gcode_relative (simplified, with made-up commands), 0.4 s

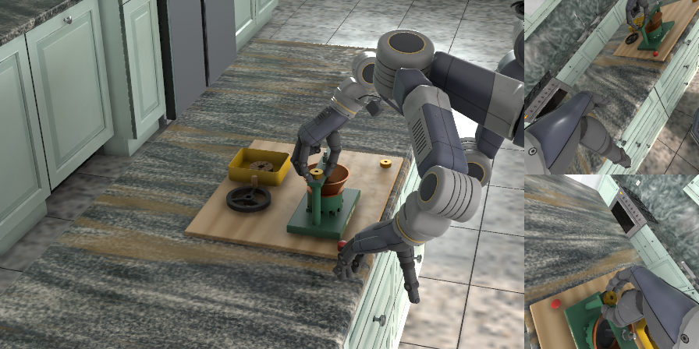R 507 -149 1041, 0 -1 -100, 91 40 -1, 27, tips 16 28 124, 24 70 125, 7 71 126, -10 40 61, -21 39 56. L 369 290 1084, 0 0 -100, -82 57 0, 96, tips 15 12 123, 21 -105 124, 4 -106 125, -13 -107 122, -28 -104 102. Base. Camera 384 1392 1865, 14 -87 -47, -99 -14 -3

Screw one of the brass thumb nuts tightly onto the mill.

T1 G91 G1 X1.9 Y-1.6 Z-0.3 A0.3 B-0.1 C47.4 S20.5
T1 M100 (thumb) -1.1 2.2 0.0
T1 M100 (index) 0.0 -3.8 0.0
T1 M100 (middle) 0.0 -6.4 -0.9
T1 M100 (ring) 0.1 0.0 5.1
T1 M100 (little) -0.2 0.0 3.6
T2 G91 G1 X0.1 Y0.0 Z0.0
